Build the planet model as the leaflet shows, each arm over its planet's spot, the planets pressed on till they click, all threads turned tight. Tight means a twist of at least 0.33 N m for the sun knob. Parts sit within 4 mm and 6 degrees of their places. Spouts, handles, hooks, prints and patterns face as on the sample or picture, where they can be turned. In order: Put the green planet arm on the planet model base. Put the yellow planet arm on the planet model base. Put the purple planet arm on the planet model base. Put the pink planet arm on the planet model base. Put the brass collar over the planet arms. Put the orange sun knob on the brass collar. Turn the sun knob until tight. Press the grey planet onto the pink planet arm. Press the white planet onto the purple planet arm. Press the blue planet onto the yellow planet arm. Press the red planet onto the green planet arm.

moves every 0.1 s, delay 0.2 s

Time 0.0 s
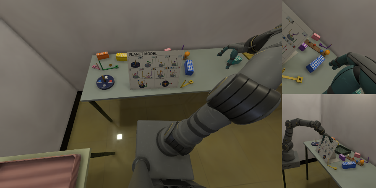C558 R607582353500600500504500600081t513490603i518589604m503590605e550544276

hold
R500497500
R500491500e500491500
R500482501e500482500
R500474501e500475500
R501470501e501474501
R501470500e501474501
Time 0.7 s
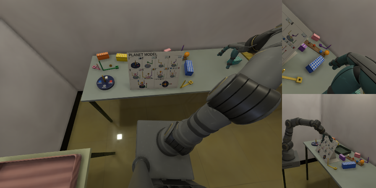C558 R607582353500600500504500600081t513490603i518589604m503590605e550544276

R500472500e500474500
R500474501e500474500
R500476501e500474500
R501480501e500474500
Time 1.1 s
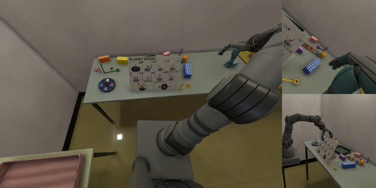C558 R607581353500600500504500600081t513490603i518589604m503590605e550544276

R500488500e499482499
hold
hold
hold
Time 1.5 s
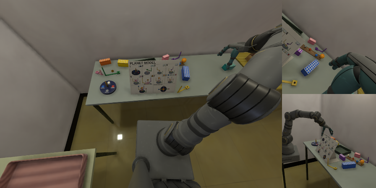C558 R608582353500600500504500600081t513490603i518589604m503590605e550544276

R493503504t500504501i500496501m500496500
R484509509500499499500t500510501i500490501m500490500
R469517515500498497500t500511501i500488501m500488500
R456523521500498496500t500513500i500488500m500488500
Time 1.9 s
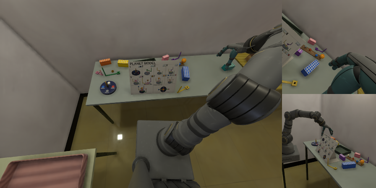C558 R606583353500600500504500600081t513492604i518586605m503587605e550544276

R449527523500498496500t500511500i500489500m500488500
R448527523500497496500t500505500i500499500m500496500
R457522519t500511500i500493500m500495500
R469515514500498498500t500502500i500499500m500498500
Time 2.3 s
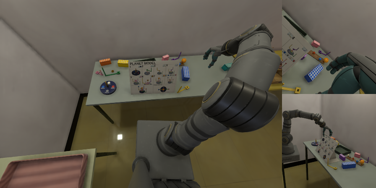C558 R591591360505600500501500600053t513506605i518571606m503572605e545543273

R483508508t500503500i500496500m500495500
Rt500507499i500496499
Rt501523496i500485498m500493499
R501500501t500505500i500496500m500497500
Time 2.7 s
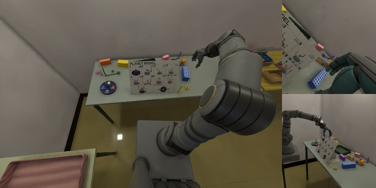C558 R581597365507600500499500600045t513511605i518569606m503569605e542543271

Rt500493500i500503500m500501500
hold
Rm500502500
Rt500497500
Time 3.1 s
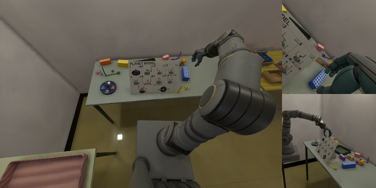C558 R581597365507600500499500600035t513517604i518564605m503566605e542543271

B506504502
B517510505
B530517508
B540523511
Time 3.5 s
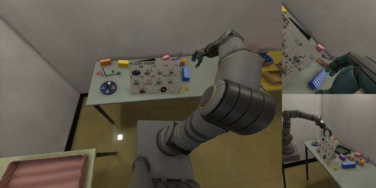C558 R581597365507600501499499600042t513512604i518566605m503567605e542543272

B547528514
B552531516
B554532516
B553531516
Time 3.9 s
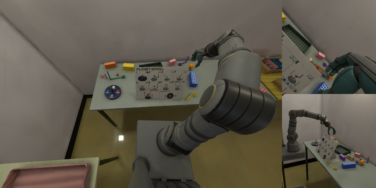C558 R581597365507600500499500600042t513512604i518566605m503567605e544543269

B548528514
B541524512
B532519509
B521512506
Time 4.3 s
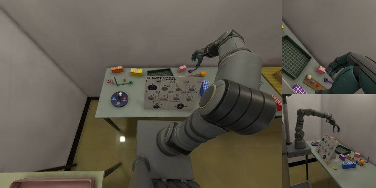C558 R581597365507600500499500600042t513512604i518566605m503567605e544543268

hold
R502499497500500500500
hold
hold
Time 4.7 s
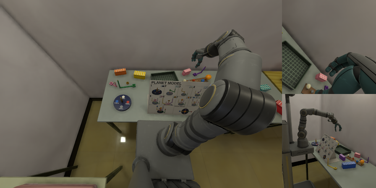C558 R581597365507600500499500600042t513512604i518566605m503567605e543543271

hold
hold
hold
R491505503
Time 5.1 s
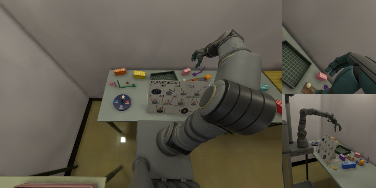C558 R581597365507600500499500600042t513512604i518566605m503567605e542543271

R480510507500499499500
R464519513
R453525517500498498500
R445530518500498498500
R443532518500498498500
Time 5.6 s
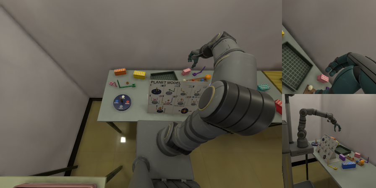C558 R575600367508600500498500600042t513512604i518566605m503567605e541543271

R442533517500498498500
R443534517500498498500
R443534517501498498500
R443535516501498499500
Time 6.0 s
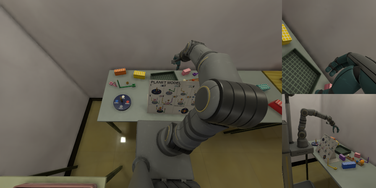C558 R555611374511599500496500600042t513512604i518566605m503567605e540543274

R443535515501497499500
R444536515500498499500
R444536515500498498500
R444537514500498498500
